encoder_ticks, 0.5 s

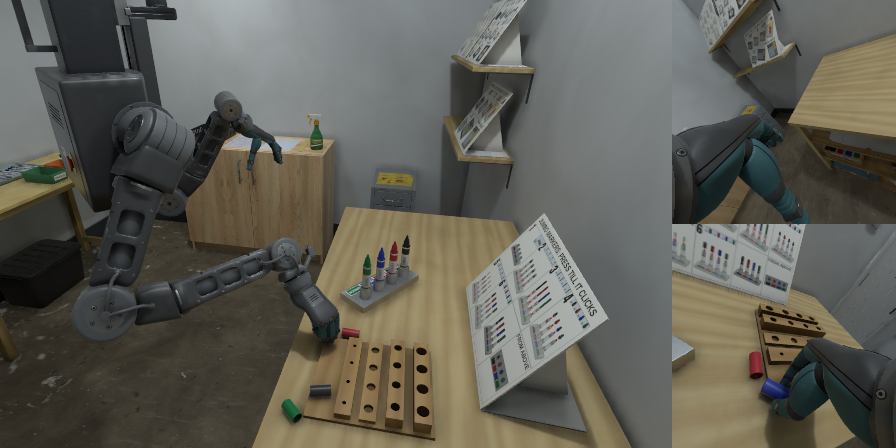R joints -38 13 21 131 -13 -82 82, 265 -485 25, 13 1 -99, 7 -100 0, 10, tips 15 28 125, 15 62 126, 6 43 74, -10 40 66. L joints 20 -7 -27 128 -16 -115 18, 454 70 270, 0 0 -100, -100 0 0, 96, tips 15 12 123, 21 -106 124, 4 -106 125, -13 -107 122. Torso joints 418. Camera -189 -1026 669, 59 67 -44, 76 -65 2
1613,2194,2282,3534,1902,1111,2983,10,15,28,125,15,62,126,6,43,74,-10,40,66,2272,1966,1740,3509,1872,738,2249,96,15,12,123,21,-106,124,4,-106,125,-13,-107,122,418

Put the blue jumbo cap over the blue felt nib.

1615,2197,2288,3548,1908,1091,2973,0,16,44,121,18,47,121,6,44,71,-10,40,63,2272,1966,1740,3509,1872,738,2249,96,15,12,123,21,-106,124,4,-106,125,-13,-107,122,418
